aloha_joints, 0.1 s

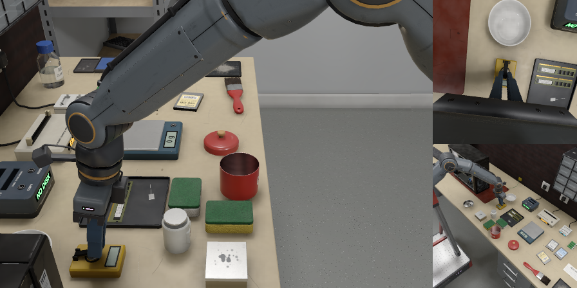R joints -69 45 85 6 40 -26, 298 678 47, 0 18 -98, 100 1 0, 12. Torso joints 592. Camera -253 445 639, 83 2 -56, 2 -100 -1
[-1.201, 0.792, 1.488, 0.102, 0.692, -0.449, 0.09, 0.592]

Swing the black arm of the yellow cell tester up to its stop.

[-1.223, 0.876, 1.294, 0.014, 0.953, -0.361, 0.07, 0.592]
